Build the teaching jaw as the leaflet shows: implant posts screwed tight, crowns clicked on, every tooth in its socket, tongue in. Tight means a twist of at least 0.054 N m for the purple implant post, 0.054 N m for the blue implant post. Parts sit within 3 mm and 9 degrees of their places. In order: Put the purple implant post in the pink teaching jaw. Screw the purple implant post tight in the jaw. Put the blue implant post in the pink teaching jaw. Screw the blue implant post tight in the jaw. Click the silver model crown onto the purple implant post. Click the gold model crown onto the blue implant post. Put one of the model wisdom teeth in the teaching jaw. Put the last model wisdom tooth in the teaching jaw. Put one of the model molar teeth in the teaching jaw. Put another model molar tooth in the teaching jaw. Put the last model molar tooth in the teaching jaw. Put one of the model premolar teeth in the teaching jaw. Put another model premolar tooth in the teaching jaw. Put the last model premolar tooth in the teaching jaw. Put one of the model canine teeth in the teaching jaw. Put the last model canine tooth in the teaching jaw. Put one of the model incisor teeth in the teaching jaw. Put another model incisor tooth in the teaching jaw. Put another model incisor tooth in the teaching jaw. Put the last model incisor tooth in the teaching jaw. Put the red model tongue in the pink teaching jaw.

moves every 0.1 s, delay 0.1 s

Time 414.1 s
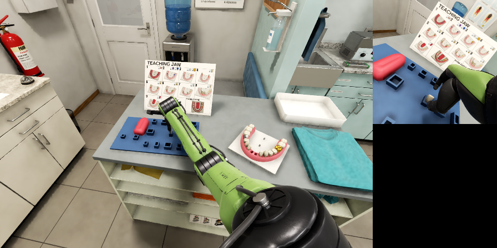C542 R480651410494600500510501600020t515523624i515571625m506544574r490541565e519614323 E458542

R500509500
hold
R500500500
hold
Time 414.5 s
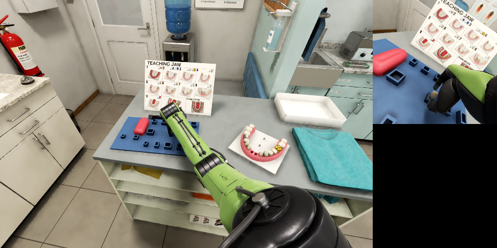C542 R480654410494600500510501600020t515523624i515571625m506544574r490541565e519614323 E458542

hold
hold
hold
R499499499500500500500
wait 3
Rt500504500i500495500
hold
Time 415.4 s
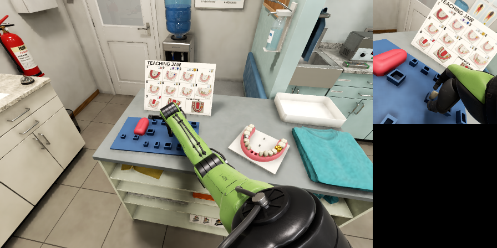C542 R479654410494600500510501600019t515523624i515571625m506544574r490541565e519614322 E458542

Rt500504500i500494500
Rt500503500i500494500
Rt500503500i500494500
Rt500503500i501494500
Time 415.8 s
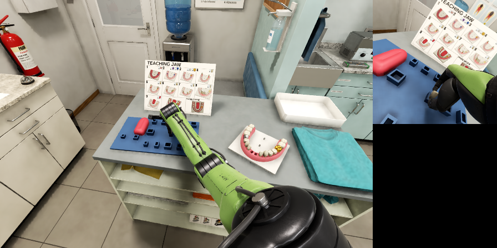C542 R479654410494600500510501600011t515528624i515563626m506544574r490541565e519614322 E458542

Rt500503500i501494500
Rt500503500
Rt500504500i500500499
Rt500501500i500496499
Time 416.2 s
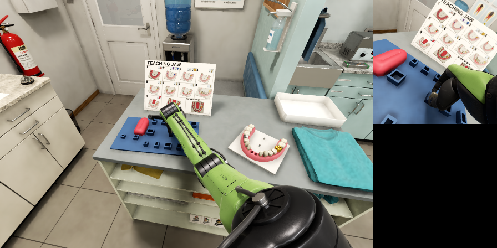C542 R479654410493600500510501600006t515531624i516559626m506544575r490541565e519614322 E458542

Rt500503499i501492498m500500498r500500499
Rm500500497r500500497
R500499500m500500497
R500495500t500504499i501494498m500500497r500500497
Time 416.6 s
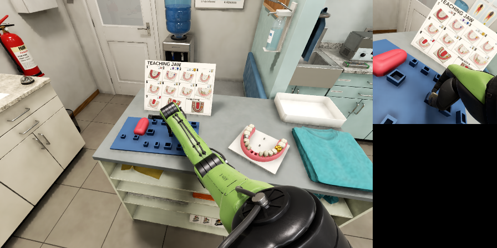C542 R479654410494600500510501600006t515530624i516557626m506544572r490541563e519614322 E458542

R499491499m500500497
R499490499m500500497
R500490500
R500490500500500499500
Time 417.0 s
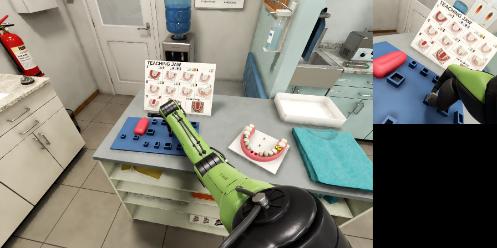C542 R479651410494600500510501600006t515530624i516557626m506544569r490541561e519614323 E458542

R500486500
R500479500500500499500
R500471500
R499465500500500499500
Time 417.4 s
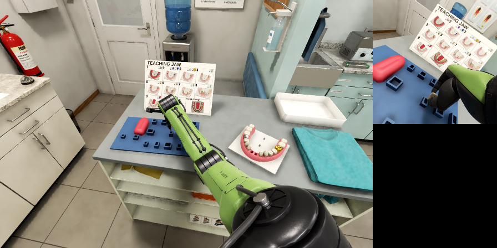C542 R479641410495600500510500600006t515530624i516557626m506544568r490541561e519612325 E458542

R499471500
R500486500
hold
R500500500
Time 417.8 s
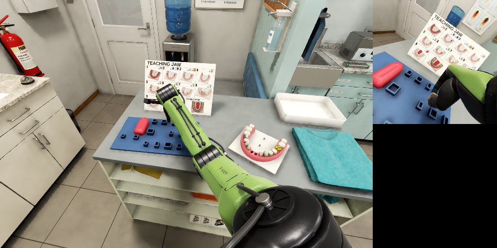C542 R479634410496600500510500599006t515530624i516557626m506544568r490541561e518609327 E458542

hold
R509500497500504500500
R526500492499511500500
R541500488499517499500
R549500486499521499500
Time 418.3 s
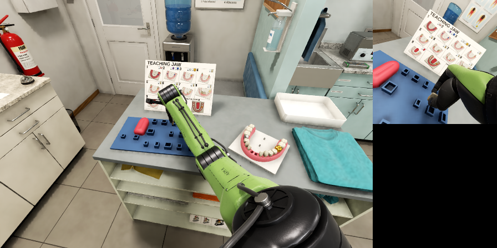C542 R487634408496600500521501598006t515530624i516557626m506544568r490541561e525611326 E458542

R547500485499522499500
R540500486500519498500t501505499i501496499r500501499
R528500490500513498500
hold
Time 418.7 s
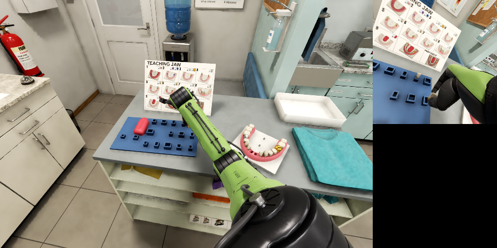C542 R505634402498600501548500588006t515530624i516557626m506544568r490541561e537612324 E458542

R503500499
hold
hold
B498500496
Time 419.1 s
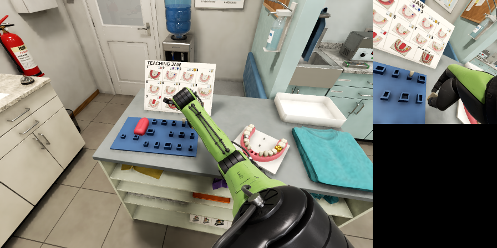C542 R507634401498600500550501586006t516530624i516557626m506544568r490542560e537612324 E458542

B493500483
B487500465
R503498499 B481501449
R504498499 B476501439
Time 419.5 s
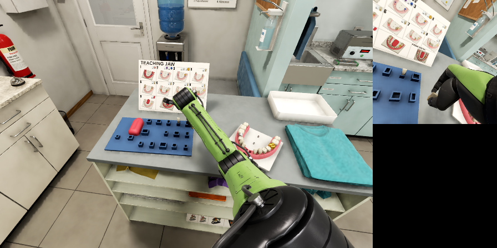C542 R507634401499600500550501586006t516530624i516557626m506544568r490542560e538612323 E458542

R502499499 B474502435
B475501436
R499500499500501500500 B478501444
B483501456
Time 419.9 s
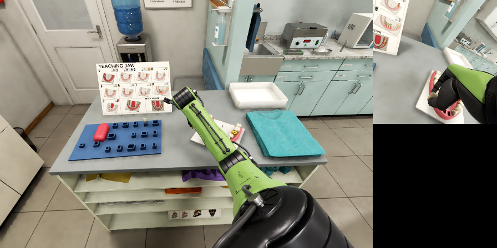C542 R507634402498600500550500586006t516530624i516557626m506544568r490542560e539612323 E458542

R498500500500500500500 B490501472
hold
R497501501
R497501501
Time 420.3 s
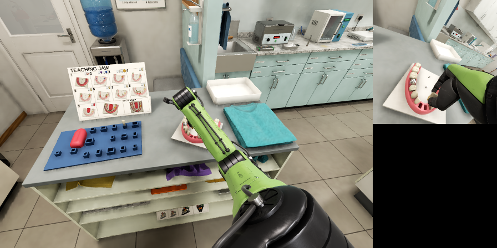C542 R507634402498600500551501586006t516530624i516557626m506544568r490542560e536612324 E458542

hold
hold
hold
hold
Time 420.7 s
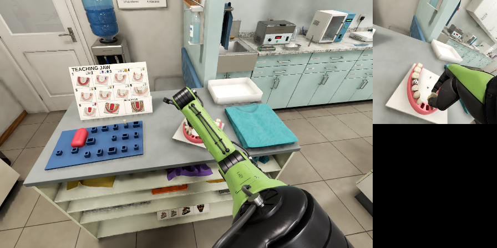C542 R507634401498600500551501586006t516530624i516557626m506544568r490542560e537612324 E458542

R501510497500501500500
R503520494501502501500
R503524495501502501500
R502521498500501501500
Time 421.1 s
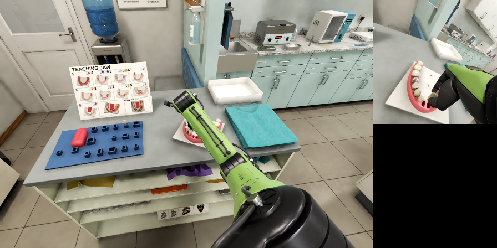C542 R508638400498600501552501585006t516530624i516557626m506544568r490542560e539614322 E458542

R500513499
hold
hold
R500499500
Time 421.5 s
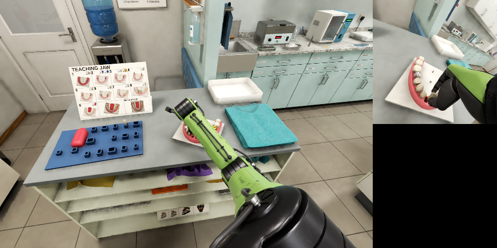C542 R508644399497600501553501585006t516530624i516557626m506544568r490542560e540616320 E458542

hold
hold
R500502500501500501500
R500505500
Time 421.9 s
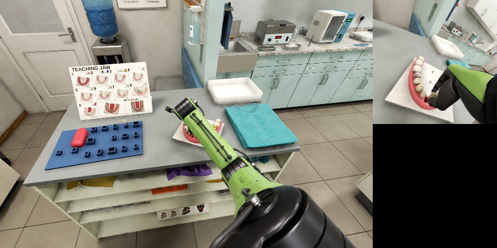C542 R508644400496600501553501585006t516530624i516557626m506544568r490542560e540616320 E458542

R500509500
R500512500500500501500
R500513500
R500513500500500501500
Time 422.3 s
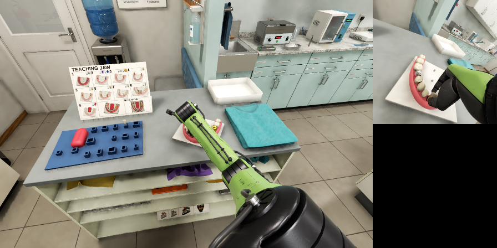C542 R508648400495600502553501585006t516530624i516557626m506544568r490542560e540617319 E458542

R499511500
R499508500500500501500
R500505499
R500502499
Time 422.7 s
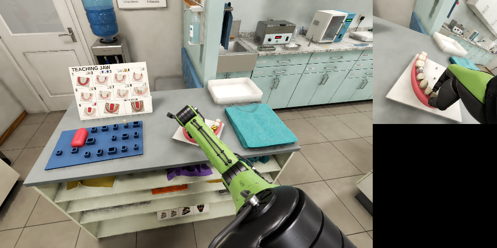C542 R508652400494600502553502585005t516531624i516557626m506544568r490542560e540618318 E458542

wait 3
Rt500502499i500497499
Rt500499500i500499500
Rt500498500i500502500
Rt500497500i500503500
Rt500496500i500504500
